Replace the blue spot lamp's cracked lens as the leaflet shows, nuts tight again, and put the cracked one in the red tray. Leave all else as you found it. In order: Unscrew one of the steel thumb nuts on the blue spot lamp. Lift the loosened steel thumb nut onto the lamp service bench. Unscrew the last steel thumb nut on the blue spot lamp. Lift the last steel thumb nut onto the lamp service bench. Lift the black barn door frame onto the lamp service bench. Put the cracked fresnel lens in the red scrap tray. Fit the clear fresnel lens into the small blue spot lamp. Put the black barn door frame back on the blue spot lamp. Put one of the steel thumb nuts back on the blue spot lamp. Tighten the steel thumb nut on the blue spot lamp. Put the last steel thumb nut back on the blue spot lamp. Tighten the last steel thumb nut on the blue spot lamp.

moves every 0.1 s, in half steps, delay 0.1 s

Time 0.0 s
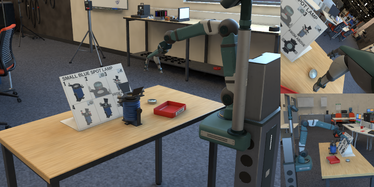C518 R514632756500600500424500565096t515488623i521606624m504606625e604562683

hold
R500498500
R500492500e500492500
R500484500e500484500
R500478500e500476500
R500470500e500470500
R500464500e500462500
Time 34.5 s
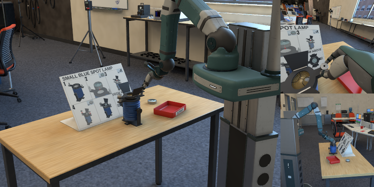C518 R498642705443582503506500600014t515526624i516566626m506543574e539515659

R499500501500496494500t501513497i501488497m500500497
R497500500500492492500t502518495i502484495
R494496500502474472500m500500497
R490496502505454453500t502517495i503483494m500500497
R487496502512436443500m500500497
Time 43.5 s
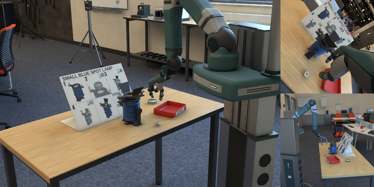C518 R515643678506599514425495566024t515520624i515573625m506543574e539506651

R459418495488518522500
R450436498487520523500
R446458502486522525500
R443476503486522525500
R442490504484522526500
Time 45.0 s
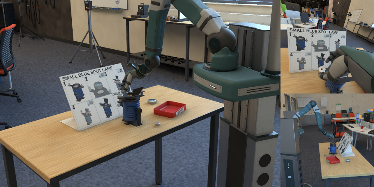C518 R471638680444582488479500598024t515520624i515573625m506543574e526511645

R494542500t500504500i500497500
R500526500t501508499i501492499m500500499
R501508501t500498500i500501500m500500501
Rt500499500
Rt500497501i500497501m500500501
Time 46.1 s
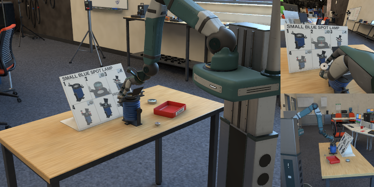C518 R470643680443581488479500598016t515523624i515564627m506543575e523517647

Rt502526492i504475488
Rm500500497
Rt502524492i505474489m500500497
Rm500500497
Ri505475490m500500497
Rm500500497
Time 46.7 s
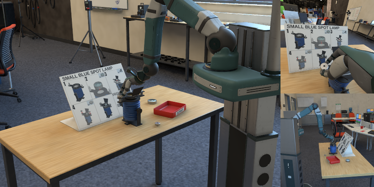C518 R470643680443581488479500598010t515528624i515563625m507544569e523517647

R500500497501498496500
R496498499509478476500m500500497
R490494499518454451500
R486494498527434441500m500500497
R487496496537420442500
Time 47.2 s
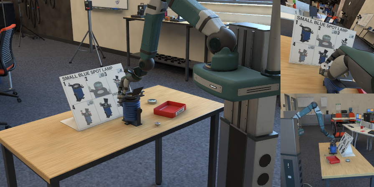C518 R469643680473595486451499587010t516529624i515563625m507544565e525512644

R488496492544412448500
R492498488550408457500t501523492i505474489m500501498
R497500486558408466500
R501502484564414474500
R505504486567424486500
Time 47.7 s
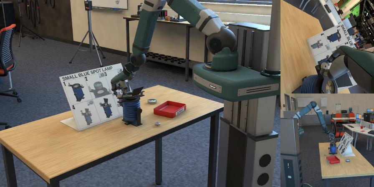C518 R469643680507597525404499529010t517529624i515563625m507545563e523511641

R506506487562440494500
R505504491540466498500
R504502496514488499500
R504500498
hold
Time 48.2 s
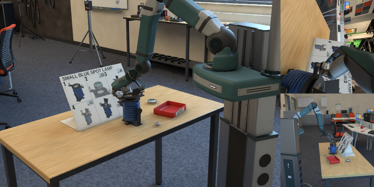C518 R469643679496581559400500493010t516529624i515563625m507545562e520514640

Rt500517495i503480493
R503500500497504503500t500506498i501493498
R504500501492510506500t500499500i500501500
R506500503478526518500t500497500i500503500
R506502503465544530500t500494500i500504500
R507502507455554540500t500490500i500508499m500499505
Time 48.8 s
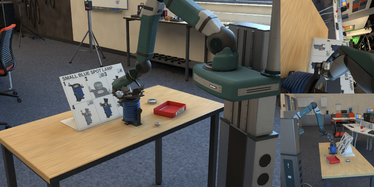C518 R469644679495587550401491507014t516527623i515568626m507545562e521514641

R509502508452558543500t500493500i501508499m500499506
R509504508455554543500t500496501i501507499m500501507
R507504504462544536500i500502500m500500506
R504502496477526522500i500499501m500500506
R502500489492508509500
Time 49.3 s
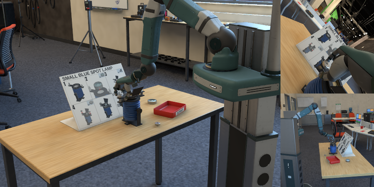C518 R470645679478596519423471557026t516519624i515576625m507544571e521516644

R501500482499498501500i500498500
R499500477501494499500
R505500474i500496499
R514500472i500495500
R525500479i500493500
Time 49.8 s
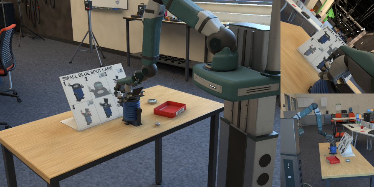C518 R471645675476596517423471556027t516519624i515579626m507544574e520516643

R531498487i500491499
R533500503500504500500i500490499
R532500516500508500500
R522500526500508500500i498498499
R510500531500506500500i499502500
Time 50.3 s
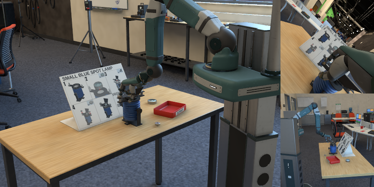C518 R477645672477596518424471558022t516519624i516569625m507544574e522515644

R497500530500506500500i499504501
R487500526i499506501
R478500521501500499500i500508501
R469500513501498499500i500509501
R469500499500496500500i500508501
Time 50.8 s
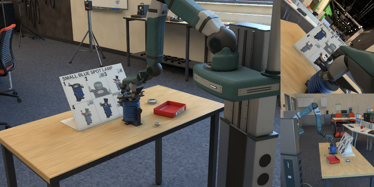C518 R476645680477596518426471560023t516520625i515571625m507544574e523516646

R472500486500494500500
R482500478500492500500
R492498473500494500500i501498500
R502498472500496500500i501496500
R513500474500496500500i501495499
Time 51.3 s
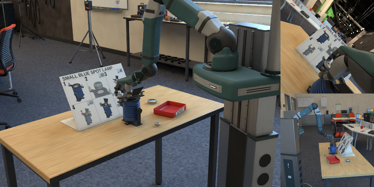C518 R471645676476596517423471557027t516520625i515579626m507544574e521516643

R523500481500500500500i500494499
R531500487i500492499
R534500501500504500500i499492499
R532500516500506500500i498492499
R523500529500508500500
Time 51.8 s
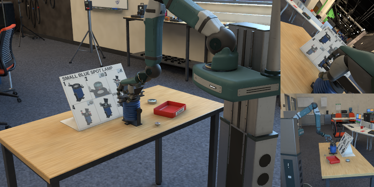C518 R476644671477596518423471557023t516519624i517571625m507544574e522515643

R511502532500508500500
R498502528i499503501
R488500527500504500500i499505501
R478498521500500500500i499506501
R469500513i500508501
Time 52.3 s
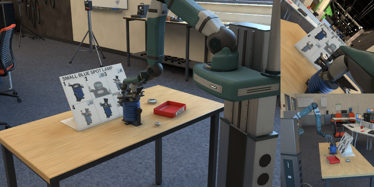C518 R478644678477596519426470560022t516519625i515568625m507544574e523515646

R469500499500496500500
R471498487500494500500i501505500
R481498477500494500500t499500500i501502500
R490500472500494500500i501500500
R503500470i501498500
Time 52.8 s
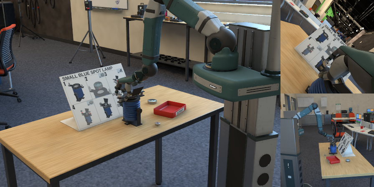C518 R471644677476596518424471557027t515520625i515579626m507544574e521516643

R514500472500496500500i500497500
R523500481i500495500
R529500489500502500500i500493499
R533500503500506500500i499491499
R532500516499508499500i498491499
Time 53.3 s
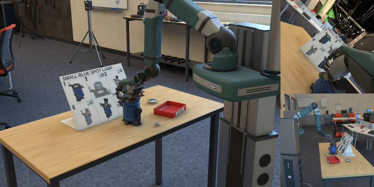C518 R474644671476595518423470556027t515519625i518578626m507544574e521515643

R525500529499508499500i498494499
R513500533500508500500i498499500
R499502531500506500500i498501500
R487500529i498504500
R478500521i499505500
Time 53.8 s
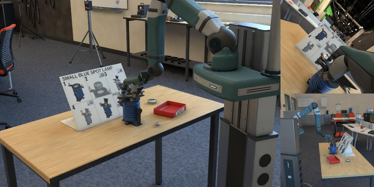C518 R478644677477596518426471560022t515520625i515568625m507544574e523515646

R471500511500498500500i499506501
R469500499500496500500i499507501
R471500490500494500500i500505501
R481498491i501502500
R489498498
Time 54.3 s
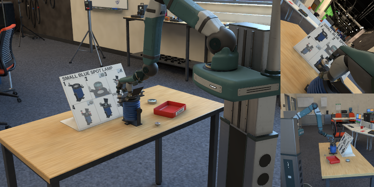C518 R471645679477596518424471559025t515520625i514576625m507544574e522516644

R494498503i501498500
hold
hold
hold
R504500496
